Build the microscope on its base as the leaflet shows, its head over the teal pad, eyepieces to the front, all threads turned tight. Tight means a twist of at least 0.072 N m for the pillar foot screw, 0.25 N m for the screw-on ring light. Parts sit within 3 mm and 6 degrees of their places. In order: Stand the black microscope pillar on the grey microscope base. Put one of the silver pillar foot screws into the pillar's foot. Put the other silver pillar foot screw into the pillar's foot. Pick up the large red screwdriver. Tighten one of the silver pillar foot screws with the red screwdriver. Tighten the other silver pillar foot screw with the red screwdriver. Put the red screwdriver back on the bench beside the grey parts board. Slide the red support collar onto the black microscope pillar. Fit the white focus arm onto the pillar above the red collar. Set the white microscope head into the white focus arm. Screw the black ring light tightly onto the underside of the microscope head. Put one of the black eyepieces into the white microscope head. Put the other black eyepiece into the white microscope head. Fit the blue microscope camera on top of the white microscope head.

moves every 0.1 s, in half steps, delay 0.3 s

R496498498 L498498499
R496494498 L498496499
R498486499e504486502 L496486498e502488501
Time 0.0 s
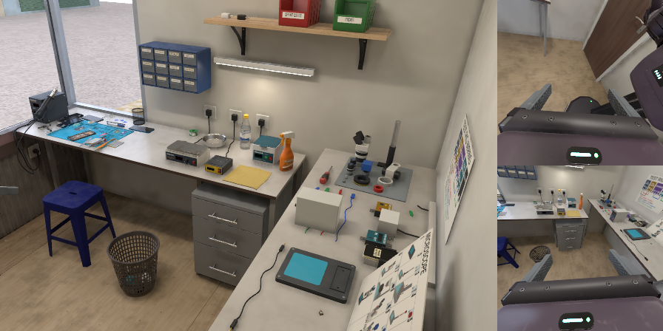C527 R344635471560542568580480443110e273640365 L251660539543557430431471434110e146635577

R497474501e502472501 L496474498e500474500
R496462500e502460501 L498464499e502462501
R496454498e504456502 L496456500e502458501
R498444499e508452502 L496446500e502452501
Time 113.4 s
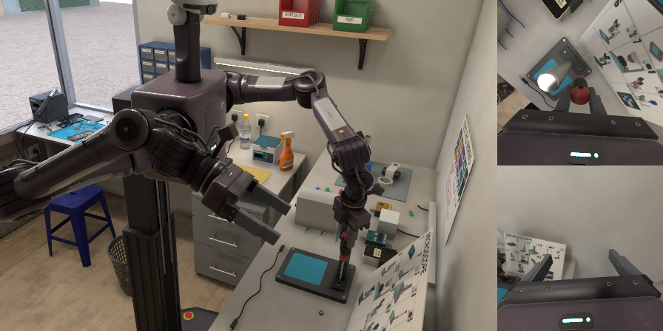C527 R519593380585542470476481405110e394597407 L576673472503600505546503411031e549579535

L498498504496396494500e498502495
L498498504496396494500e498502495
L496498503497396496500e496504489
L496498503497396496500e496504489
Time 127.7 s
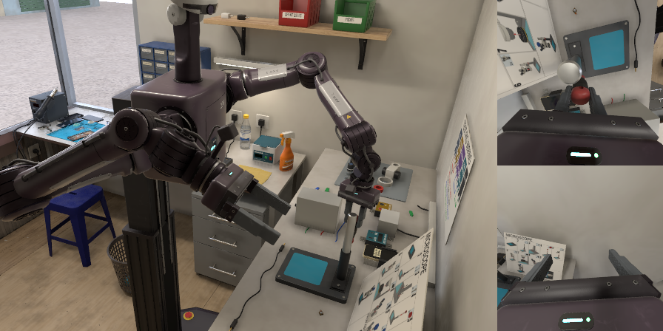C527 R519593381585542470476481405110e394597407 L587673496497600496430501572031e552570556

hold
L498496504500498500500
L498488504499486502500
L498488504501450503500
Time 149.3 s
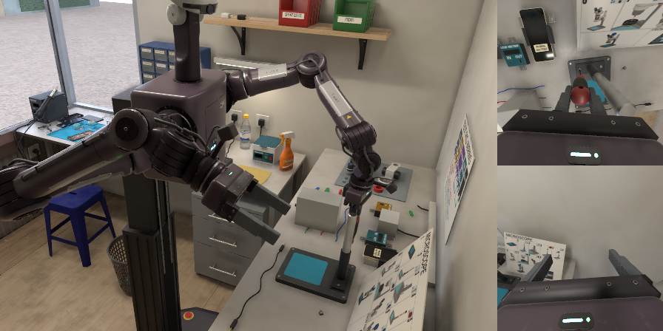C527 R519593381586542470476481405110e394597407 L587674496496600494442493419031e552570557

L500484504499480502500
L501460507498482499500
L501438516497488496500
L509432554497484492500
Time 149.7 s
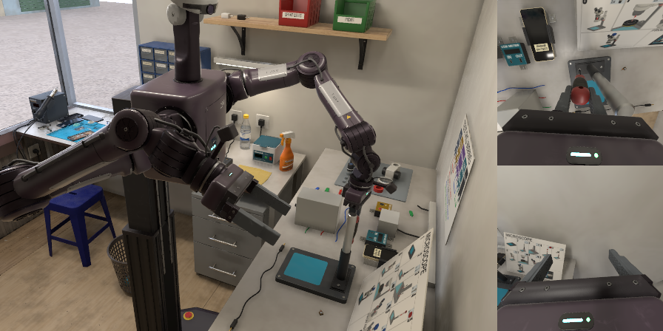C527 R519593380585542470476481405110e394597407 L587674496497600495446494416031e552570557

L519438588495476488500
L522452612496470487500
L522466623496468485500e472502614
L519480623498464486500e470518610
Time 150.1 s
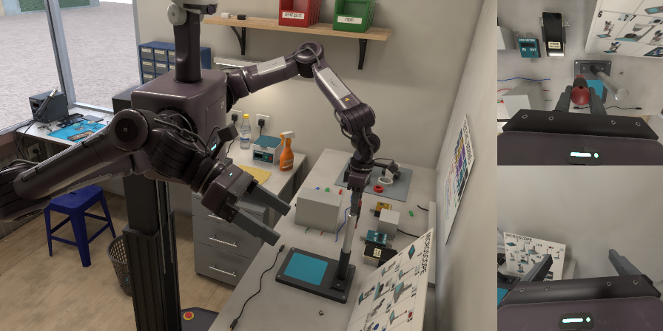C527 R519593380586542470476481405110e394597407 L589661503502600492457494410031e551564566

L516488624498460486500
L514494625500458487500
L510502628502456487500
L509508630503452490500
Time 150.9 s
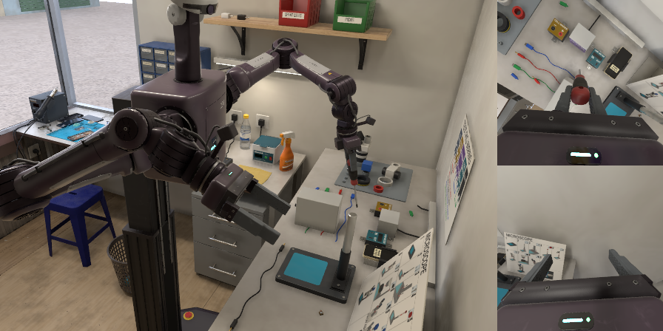C527 R519592381586542470476481405110e394598407 L597655558526597500517496401031e534568611

L502526626505456494500e463544538
L502526626504458496500
L499526627504460496500
L503524624504464496500
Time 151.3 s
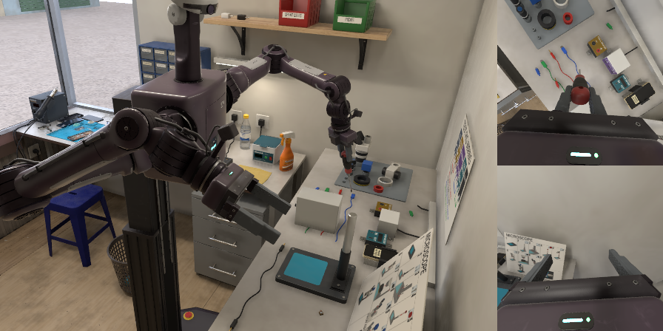C527 R519592381586542470476481405110e394597407 L599661587529595513549497413031e525576622

L503526624505468498500
L504524623505470498500
L505524623505474498500
L506522622504478497500
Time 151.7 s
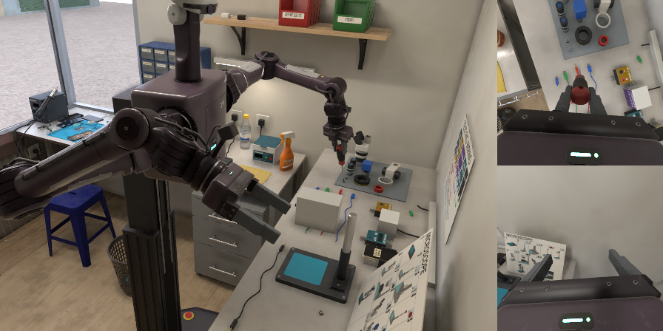C527 R519592381586542470476480405110e394597407 L600667615526593524573498431031e518584629

L509522621504480497500
L511520622505482498500e523514489
L513520618505484498500e533518483
L511526604505486498500e542516474
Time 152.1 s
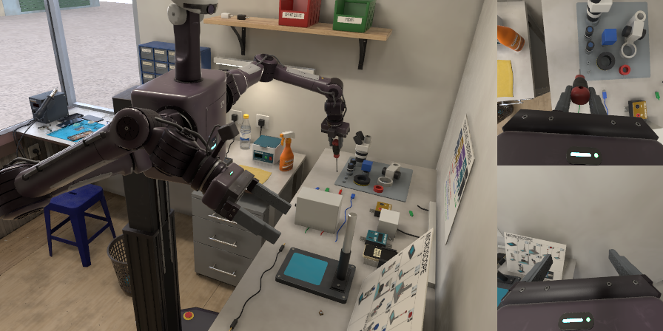C527 R519592381585542470476480405110e394597407 L601673643521593531585499447031e516587630

L511526581505488498500
L507526544
L503526513503498499500
L501516498
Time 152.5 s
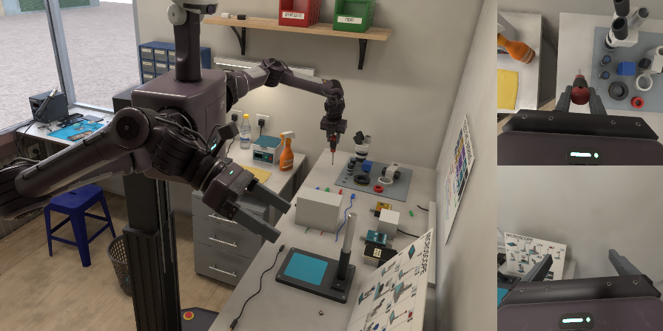C527 R519592381585542470476480405110e394598407 L604680670517591537591500459031e526591624

hold
hold
hold
hold
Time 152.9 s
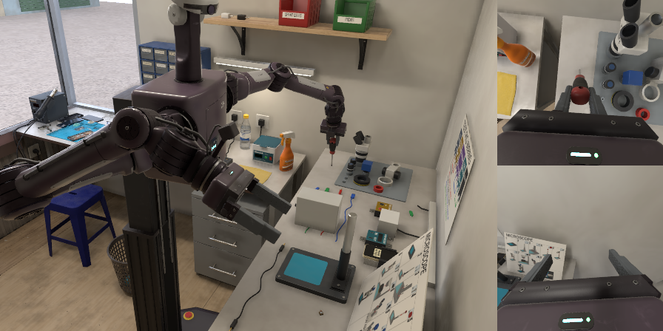C527 R519592381585542470476480405110e394598407 L605684672517591539592500460031e528593622

hold
L498496495
L497496492
hold
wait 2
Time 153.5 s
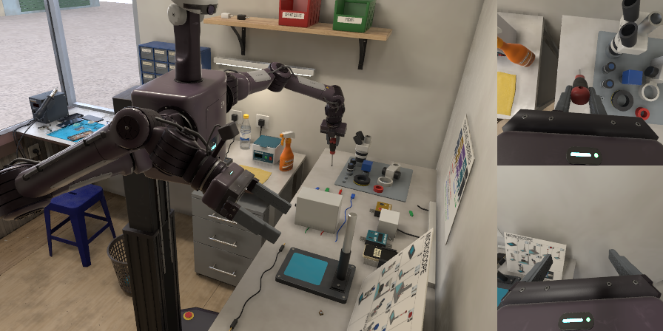C527 R519592381585542470476480405110e394598407 L605684671517591539592500460031e528593622

L498496499500498500508
L496498496
L488510479498500499500
L482524460
L478534451497500501508
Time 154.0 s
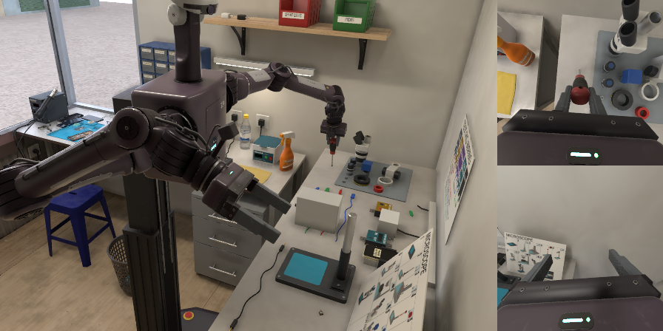C527 R519592381585542470476480405110e394598407 L605684671516591539592500460031e528593622

L477542448495500502500
L477548453495500502500
L479552456
L480554459496500503500
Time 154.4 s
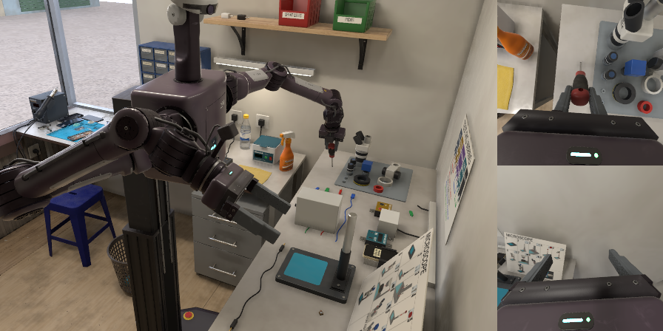C527 R519592381585542470476480405110e394598407 L602689663516591538592500461032e525593624

L483556462495500502500
L487560469495500502500
L487560476
L490552484497500501500
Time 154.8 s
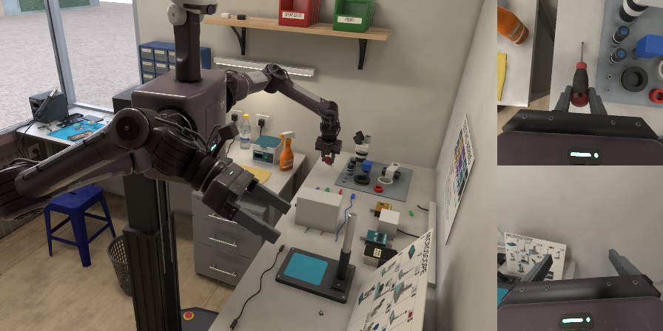C527 R519592381585542470476480405110e394597407 L598700654515592535592500461032e525596624

L492540489496500500500
L495532493e517514484
L496528494497502501500
L497514496
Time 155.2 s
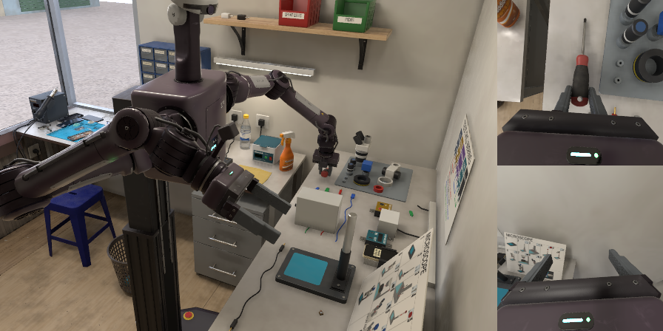C527 R519592381585542470476480405110e394597407 L596714648514593533592500461032e528601621

L496504498500500500500
L498500499
hold
L498500499500500500512
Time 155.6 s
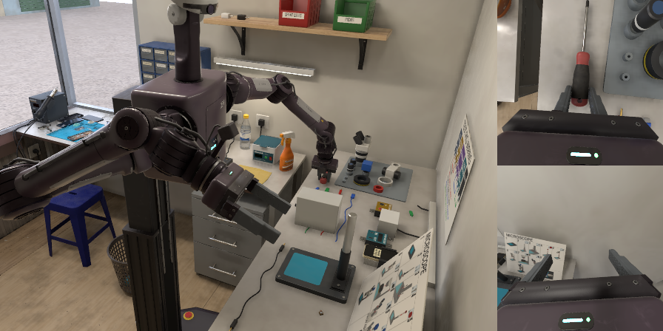C527 R519592381585542470476480405110e394597407 L595720647514594531592500460032e531604618

hold
hold
hold
hold
hold
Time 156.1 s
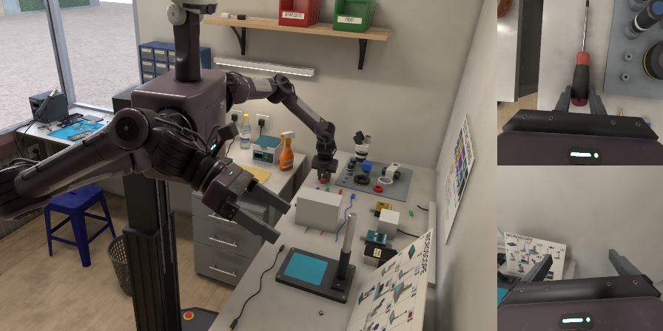C527 R519592381585542470476480405110e394597407 L595720647514594532592500461032e531604618

hold
hold
L497496501
hold
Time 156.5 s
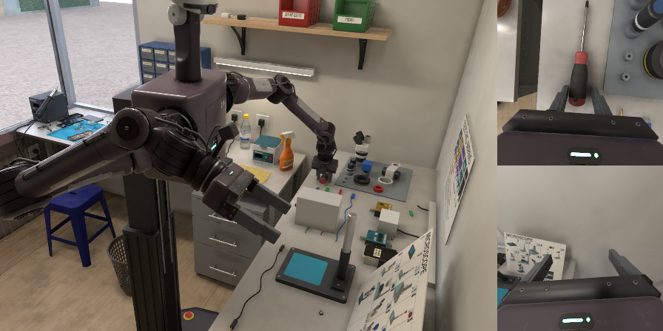C527 R519592381585542470476480405110e394597407 L595720647514594531592500460044e531604618

L497498501
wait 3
L496480494
L495458488
L500442487
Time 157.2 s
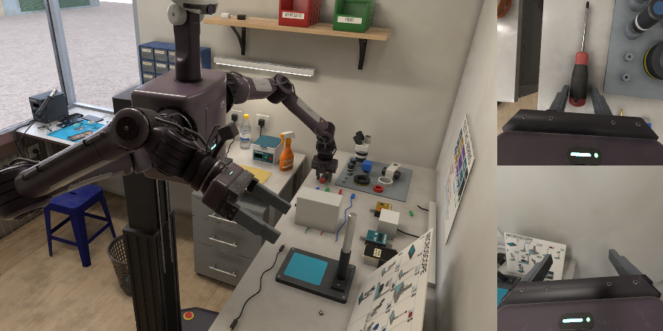C527 R519592381585542470476480405110e394597407 L595720647514594531592500460044e530604618

L509434487503500499500
L525424490508498497500
L538422495511496496500
L536436495508496497500
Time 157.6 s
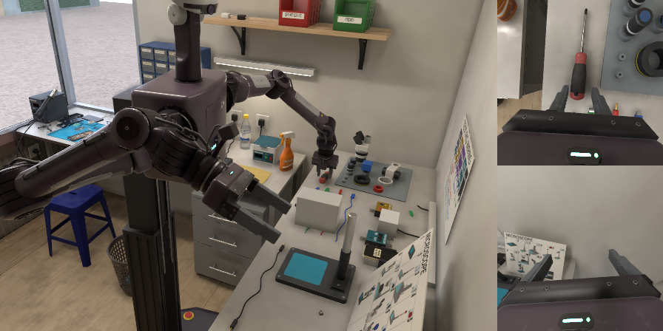C527 R519592381585542470476480405110e394597407 L595710645514594532592500460044e526598623

L525456495504498500500
L510476498
hold
hold
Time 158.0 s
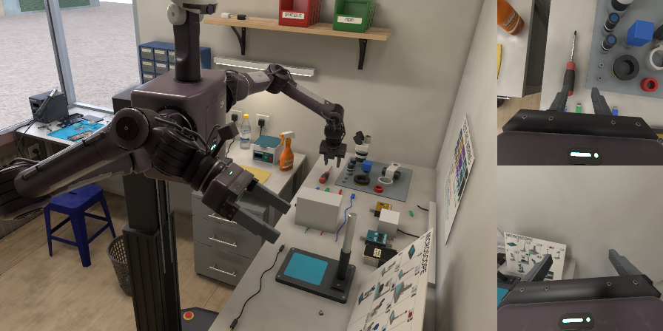C527 R519592381585542470476480405110e394597407 L602697644516592537593500462044e527595622

hold
hold
hold
L499498497
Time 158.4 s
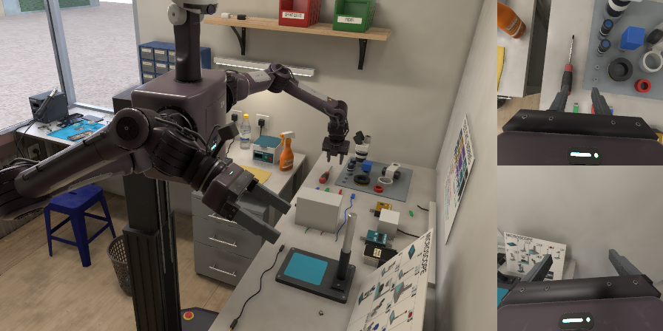C527 R519592381585542470476480405110e394597407 L603694644515591538593501462044e528594622

L499500497
hold
hold
hold
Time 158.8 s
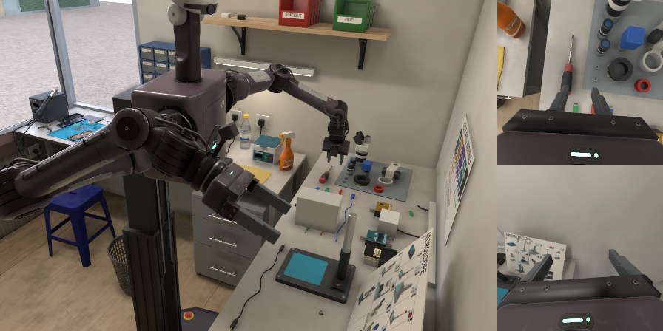C527 R519592381585542470476480405110e394597407 L604694643515591538593501462044e528594622

B500502498
B502509493
B504519485
B506529477
B507538471
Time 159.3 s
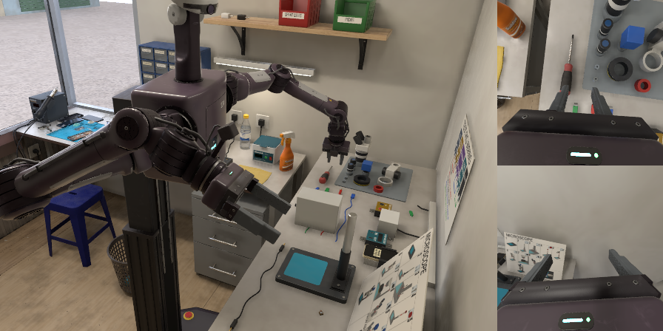C527 R519592381585542470476480405110e394597407 L604694643515591538593501462044e529594621

B509545466
B511550461
B512554457
B513557455
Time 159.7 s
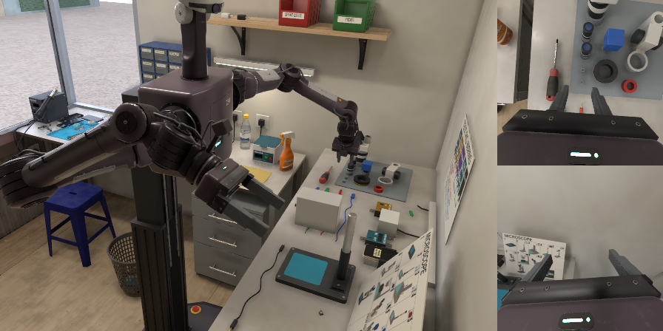C527 R515593387583542465470481407110e393597422 L618694643518591537590500456044e541594627

B513558455
B513557455
L499498502 B512554457
B511550461
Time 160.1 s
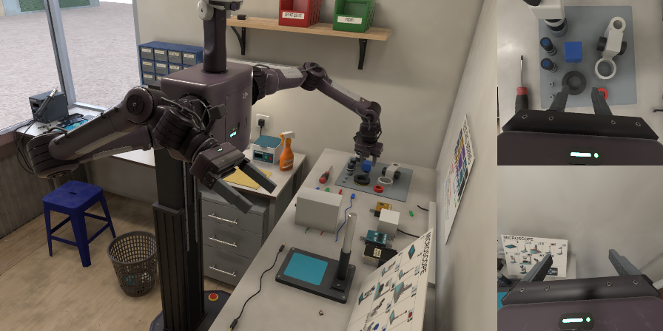C527 R510592401578542454458480411110e393597451 L645694642522591534583500445044e567594635

B509544465
B508537470
B506529477
B504520485
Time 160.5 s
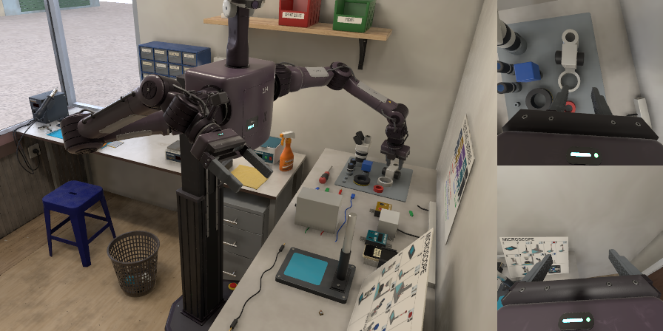C527 R508592416571542444447480418110e397597481 L673695637526591531575501434044e594594640

B502510493
hold
hold
hold
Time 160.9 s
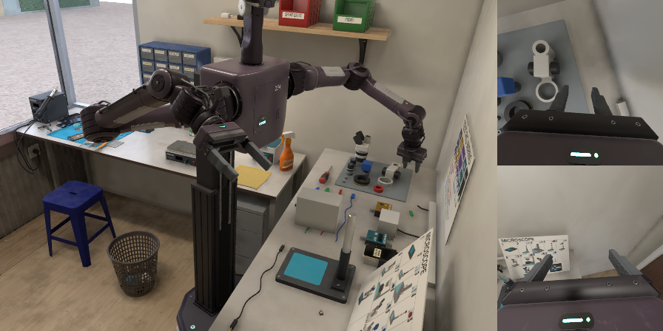C527 R507592425567542439441480422110e401598498 L688695632528591529570501429044e610594642

hold
hold
L481508497504500497500
L458516490506502492520
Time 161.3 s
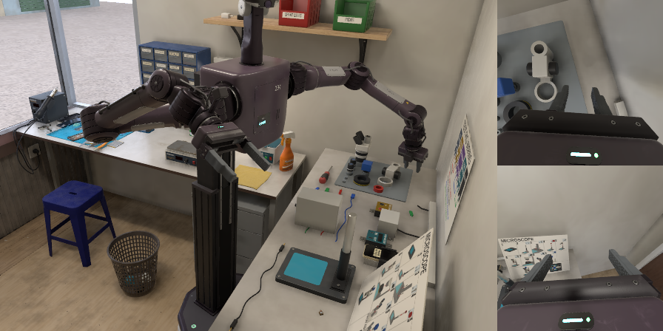C527 R506593424567542439441481422110e401598498 L687694632529591529570500429044e610594641

R494500499 L434524485512502486500
L416528485515502483500
L409532486519504480500
L408534488522504478500
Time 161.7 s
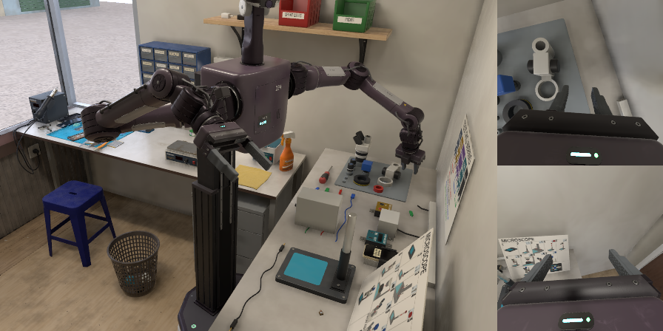C527 R507592424567543439441480422110e401597498 L684696631531590531570500428044e608594644

L412536488523502476500
L418534490522500478500
L435526492515500483500e522532446
L457518496511500487500
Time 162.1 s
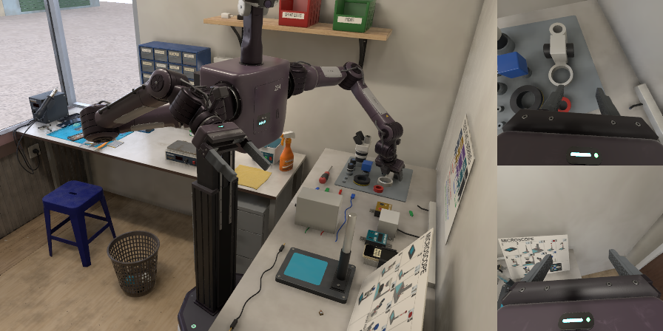C527 R506592424567542439441480422110e401597498 L662704627547576544568500427064e607598645

L476508499
L490504502504498497500
L496502503
hold
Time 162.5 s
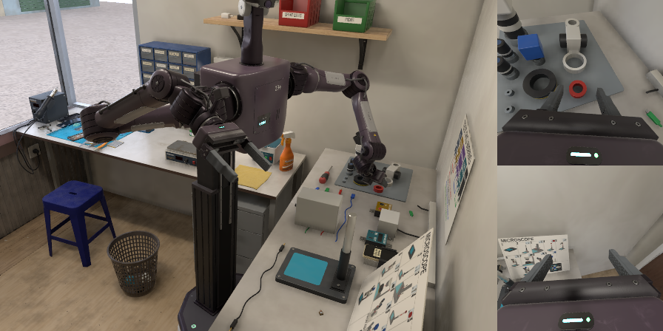C527 R506593424567543439441481422110e401597498 L650709626556565551568499426064e611603638

hold
hold
hold
hold
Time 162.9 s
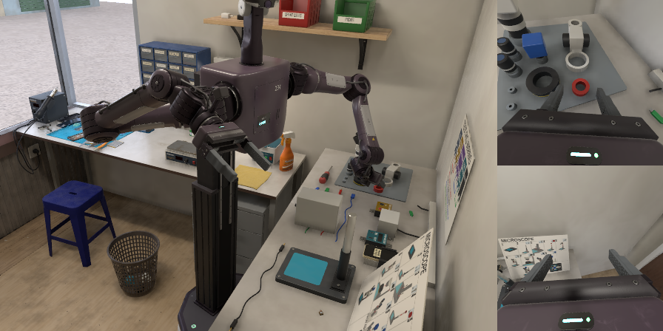C527 R506593424567542439441480422110e401597498 L649710626556564552568500427064e611605636

L498498504
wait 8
L506518505
L515534510
L520536514
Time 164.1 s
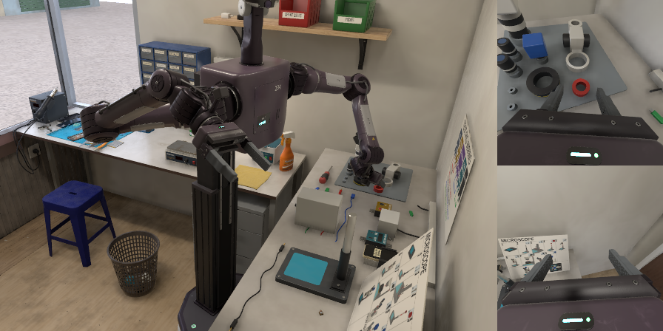C527 R506593424567542439441480422110e401597498 L649710626556564552568500427064e611605636

L521530517e495514506
L515522519
L512512517
R496498503 L505506507
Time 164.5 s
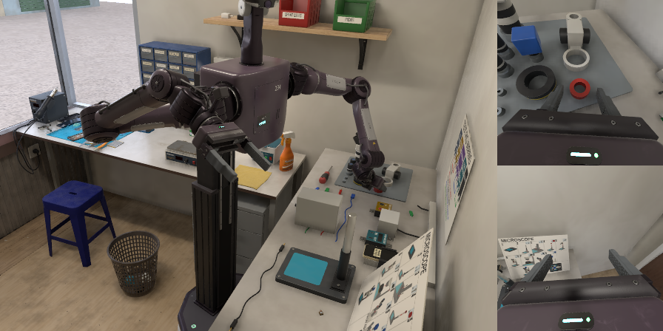C527 R506593424567542439441480422110e401597498 L653717628556564553568500427064e611607634

hold
hold
L500498500499500502460
L499498502499500502460
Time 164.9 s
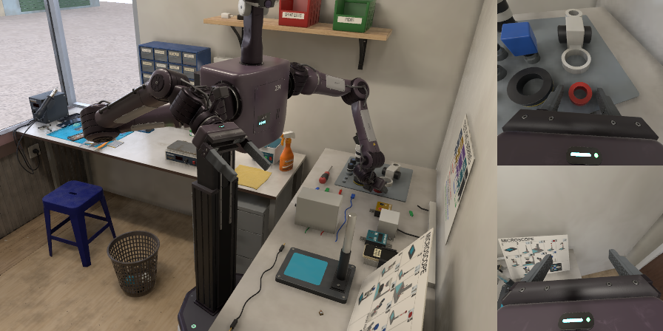C527 R506592424567542439441480422110e401597498 L655720631556564553568500427064e610609635

L499498502500500500460
hold
hold
L498498499500500500460
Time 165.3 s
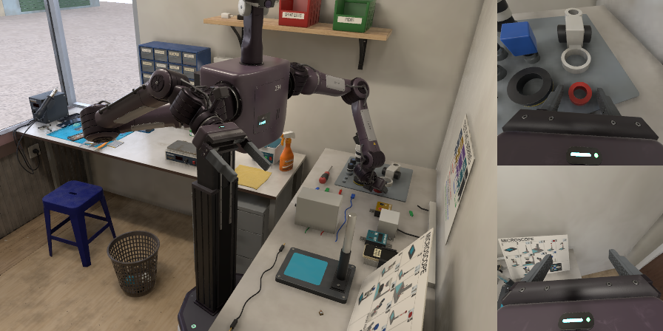C527 R506592424567542439441480422110e401597498 L655720631556565552568500427064e610608636

L497498501500500500490
L497500501498500499490
L499500502498500499490
hold
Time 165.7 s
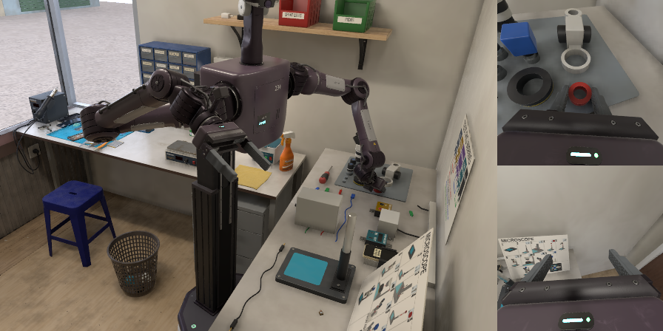C527 R506592424567542439441480422110e401597498 L655720631556565552568501427042e610608635

hold
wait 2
L495480493500506500500
L490458479500514500500
L478444451500524500500
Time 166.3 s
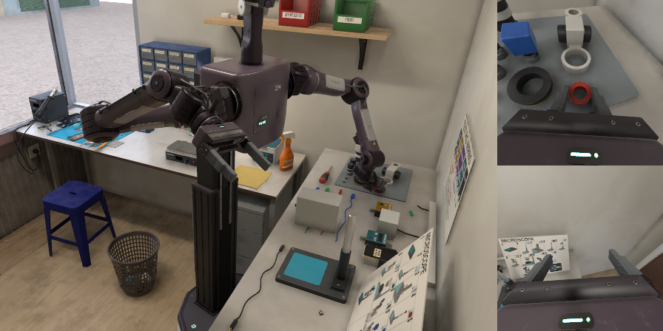C527 R506592424567542439441480422110e401597498 L655720631556565552568500427042e610608636

L464438420499534502500e488478532
L459436403499540502500
L458436396499542502500
L458438392500542500500
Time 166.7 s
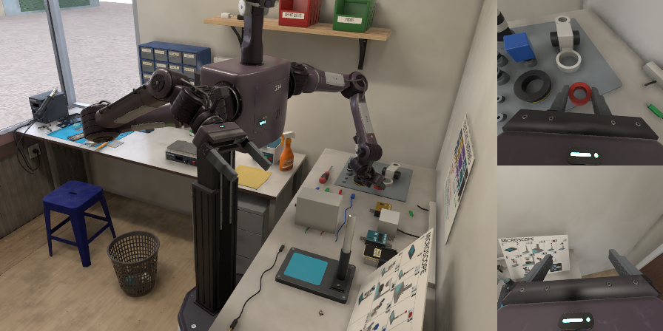C527 R506592424567542439441480422110e401597498 L650709620563566541554500416042e608603642

L456440391499544502500
L453442392499548502500e507476490
L453442392499548502500e512474486
L452444391499550502500e511466483
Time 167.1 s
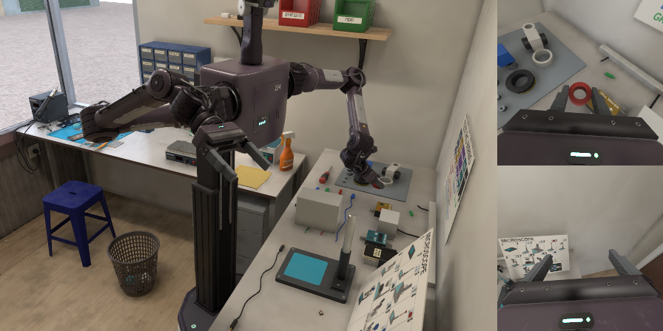C527 R506592424567542439441480422110e401597498 L642697599572567521528500404042e608600644

L449444392499552502500e511456483
L445444390500554500500e504468493
L442446388500554500500e499488502
L438448391499554502500e501494498
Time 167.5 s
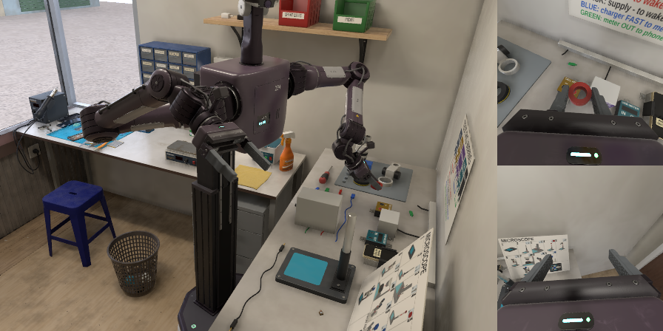C527 R506593424567542439441480422110e401597498 L631684575573568493491500400042e610594641

L435448392497554501500e507492486
L434448391498552499500e519492458
L430450394498548499500e525486436
L427454395498544499500e527484419
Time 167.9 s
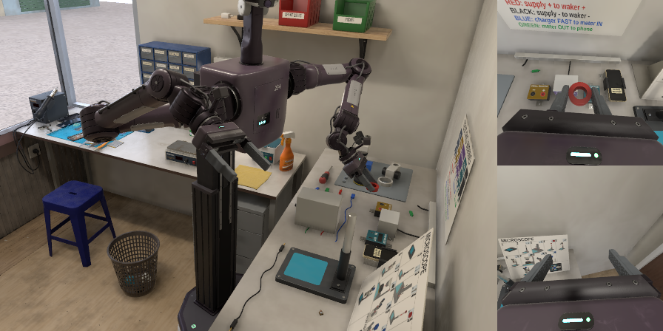C527 R506592424567542439441480422110e401597498 L618673551564568465452501413042e611590640

L426454398498542499500e523480413
L424456402496538500500e518478411
L423458403496534500500
L422460405496534498500
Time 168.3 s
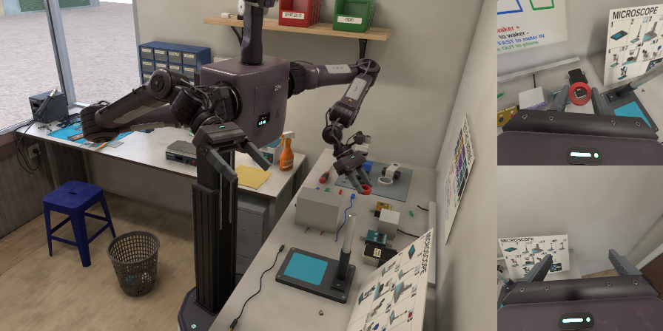C527 R506593424567542439441480422110e401597498 L602662528548567444424501436042e615588627

L427464410496532498500
L442474429498528499500
L460486451497522501500e497494470
L480492477497512501500e497492487
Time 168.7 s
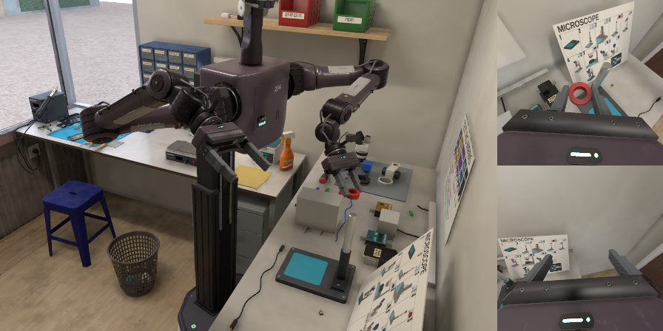C527 R506593424567542439441481422110e401598498 L585654506532565431409500458042e618583606

L494496495498506499500e500498496
hold
hold
hold
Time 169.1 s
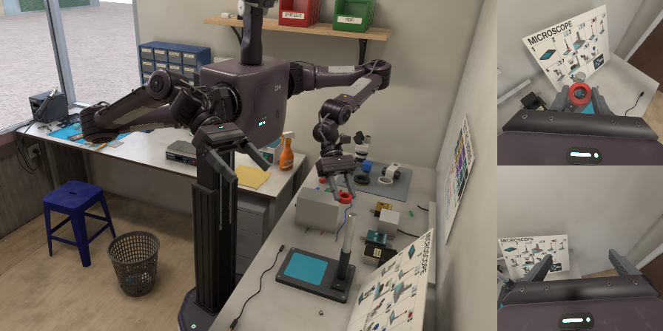C527 R506593424567542439441481422110e401597498 L578651496522565427404500471042e617582597

hold
hold
hold
hold
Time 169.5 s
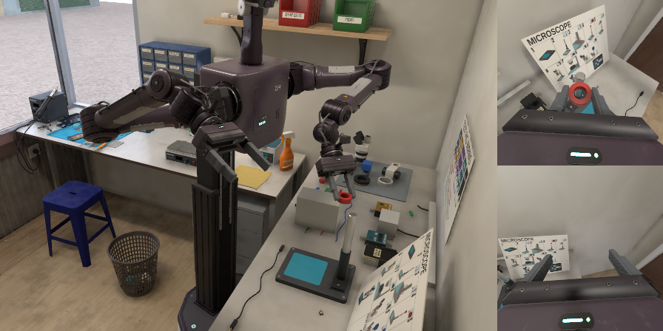C527 R506593424567542439441481422110e401597498 L578651496522564427404500472042e617582597

L500498504
hold
hold
hold
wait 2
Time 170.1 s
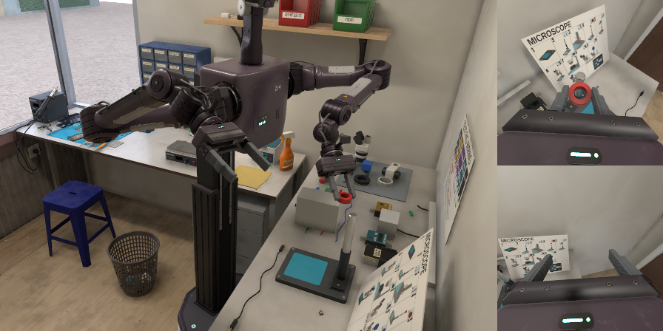C527 R506593424567542439441481422110e401597498 L578651496522564427404500471042e617582597

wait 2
L506500483
L513500460
L516500450499500502500
L515502452
L511508465
L506512483
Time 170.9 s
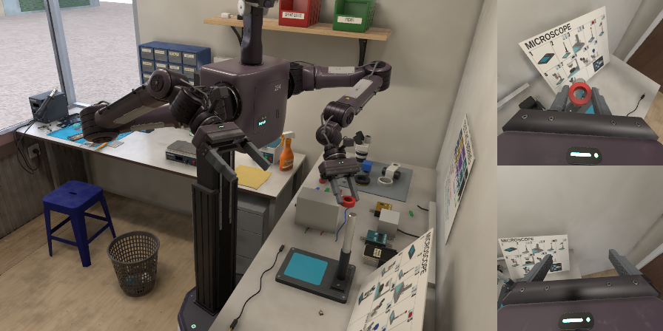C527 R506592424567542439441481422110e401597498 L580651490522564427404500471042e616582594

L502514496
L501514503
L500514504
L500514504
